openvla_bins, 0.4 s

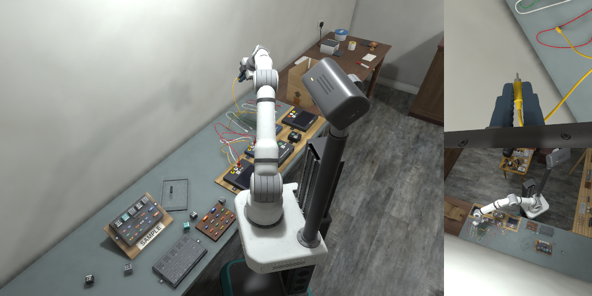R 102 -380 1715, -39 36 85, 30 92 -25, 9. Base. Camera 1279, -4 -73 -68

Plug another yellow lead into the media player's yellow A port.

144 196 118 98 126 139 1 128 128 128
